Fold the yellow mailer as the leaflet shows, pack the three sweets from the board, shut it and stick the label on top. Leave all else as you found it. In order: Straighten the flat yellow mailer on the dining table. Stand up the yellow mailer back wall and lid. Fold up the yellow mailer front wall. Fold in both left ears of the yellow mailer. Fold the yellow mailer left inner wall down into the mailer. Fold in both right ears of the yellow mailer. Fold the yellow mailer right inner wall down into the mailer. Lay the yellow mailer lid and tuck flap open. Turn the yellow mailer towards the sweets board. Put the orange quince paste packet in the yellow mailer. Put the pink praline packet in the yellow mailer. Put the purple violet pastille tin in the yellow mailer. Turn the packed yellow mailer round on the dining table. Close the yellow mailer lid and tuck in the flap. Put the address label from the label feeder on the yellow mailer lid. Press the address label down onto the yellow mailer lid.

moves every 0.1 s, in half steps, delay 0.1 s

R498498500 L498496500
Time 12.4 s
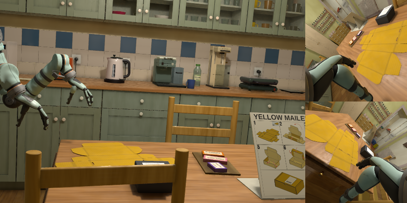C508 R400573568500600500600500497081t513490603i518589604m503590605e319571552 L422565660500600500400500502081t513510603i518411604m503410605e342567669

B502498504
B506492516
L500498496 B511483531
B517476545
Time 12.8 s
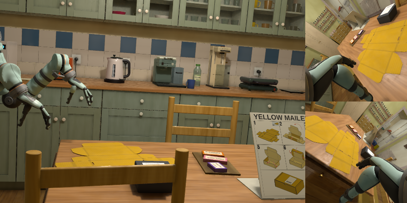C508 R403573570500600499600500501081t513490603i518589604m503590605e321571551 L421565663500600499400500499081t513510603i518411604m503410605e342567669

B522471556
B525467564
B527464568
B527464568
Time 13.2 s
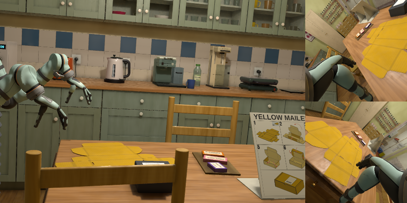C508 R418574573500600500598500519081t513490603i518589604m503590605e339571541 L419565668500600500402500481081t513510603i518411604m503410605e340567661

B525466566
B523469559
B519475549
R496496501 B514481537
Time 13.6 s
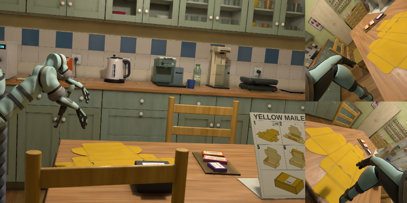C508 R432574581500600500593500537081t513490603i518589604m503590605e362571535 L415565674500600500407500462081t513510603i518411604m503410605e339567652

B508488522
hold
hold
hold
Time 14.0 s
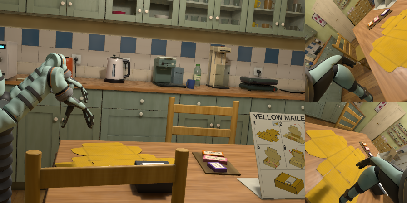C508 R436574584500600500591500543081t513490603i518589604m503590605e371571533 L414565676500600500410500457081t513510603i518411604m503410605e339567649

hold
hold
hold
hold
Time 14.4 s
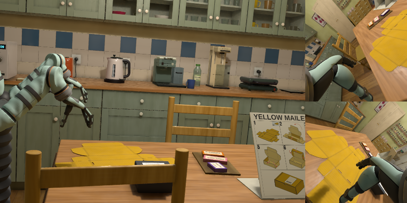C508 R436574584500600500591500542081t513490603i518589604m503590605e370571533 L414565677500600500410500457081t513510603i518411604m503410605e339567649

hold
hold
hold
R540494502506504502500e551498493 L500496464494512500500e495500509
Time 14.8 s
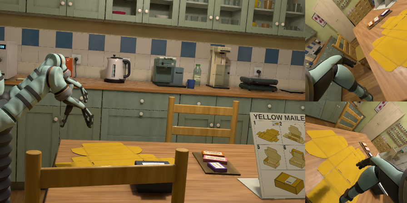C508 R436573584500600500591500542081t513490603i518589604m503590605e370571533 L414565676500600500410500457081t513510603i518411604m503410605e339567649

R583488507511508506500e602492482 L503494429489526502500e489498519
R597486508512508507500e617482470 L502496418486530503500e488494527
R598486506515510505500t500501500i500499500e616472462 L501496415484530503500t500499500i500501500e492492529
R596484505515510505500m500499500e609464459 L499494416484530503500m500501500e502496513
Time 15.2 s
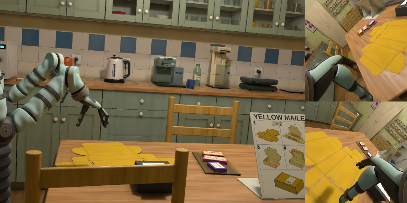C508 R453572586496600507593501538081t513490603i518589604m503590605e388569530 L414565662498600492403495474081t513510603i518411604m503410605e337566652

R593484506513510505500e590462480 L499494416484530503500e508496507
R595484507513510505500 L499496416484530503500
R597486508515510505500 L500496417484532503500
R595486507516510504500 L502494418484532503500e516492508
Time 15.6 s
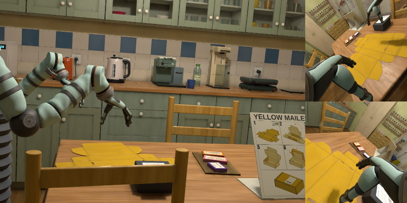C508 R474569588492598517595503531081t513491603i518588604m503589605e408561526 L414564643492598482400492498081t513509603i518412604m503411605e338566654

R595486507514510503500 L500496417483530505500e517490512
R595484509513510505500 L500496417483530505500
R595484509513510505500m500499500 L501496415484530503500m500501500e524494494
R595486507514510503500 L501496415484530503500e524492498
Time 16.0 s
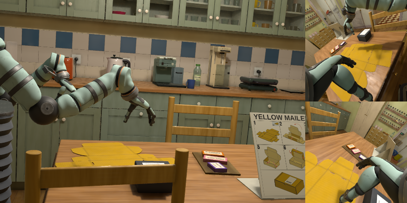C508 R496566591488595528597505524081t513491603i518588604m503589605e421552530 L415564625484595474403490522081t513509603i518412604m503411605e342564654

R593486506514510503500 L500494417484530503500e526488503
R593486508513510505500 L500494419484530503500e529488502
R585488507511508504500 L500496425485528501500e529486502
R552490504506506500500 L500496453489516500500e520490503
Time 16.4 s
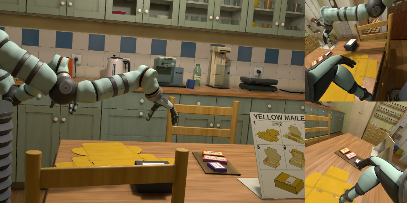C508 R517564593486591539598508518081t513491603i518588604m503588605e434535537 L415564606476592468411492544081t513509603i518412604m503412605e348562654

R516492502 L497496484496506501500
hold
R496496501501500498500
L498498499
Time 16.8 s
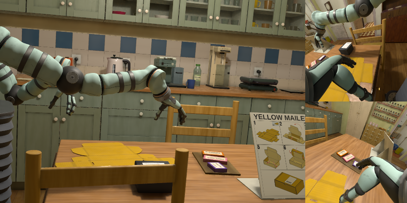C508 R522563593487591540598507516081t513491603i518588604m503588605e438527540 L415563602474590467413493549081t513509603i518412604m503412605e350561655

hold
R498496499
hold
L497494501
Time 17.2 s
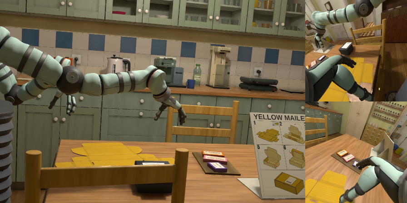C508 R522564593487590541598507516081t513491603i518588604m503588605e438527540 L415564602474590466413493549081t513509603i518412604m503412605e350561655

L496494501
hold
hold
hold
R496500501 L498500499e504498512
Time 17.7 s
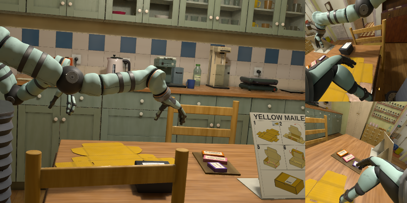C508 R522563593487590541598507516081t513491603i518588604m503588605e438527540 L415563602474590466413493549081t513509603i518412604m503412605e350561655

R496512501e501516503 L498510499e508494541
R496526499e503534503 L497524501e514496561
R498538499499500502500e503548503 L499536502e515504563
R497548501e505558504 L499546502497500501500e515512557
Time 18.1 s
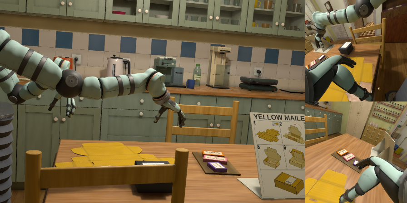C508 R522567593487590541598507516081t513491603i518588604m503588605e438531540 L415566602474591467413493549081t513509603i518412604m503412605e351560663

R497552501e504562501 L499552502e514516548
R498544499e504560499 L498544499e516520538
R496536499e504558499 L496536499500500500500e517522530
R496532499e506556500 L496534499e518524526
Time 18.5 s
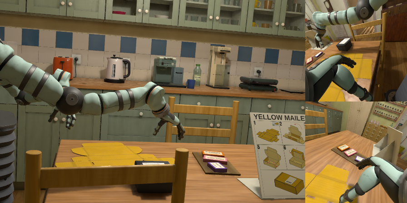C508 R522579593486591540598508516081t513491603i518588604m503588605e438546540 L415578602473590466413492549081t513509603i518412604m503412605e355564673

R496534499e506556502 L498536499e518524526
R498536499e506556502 L498536499e518524526
R498538499e506556500 L498538499e518524526
R496534499e506556500 L498534499e521524525
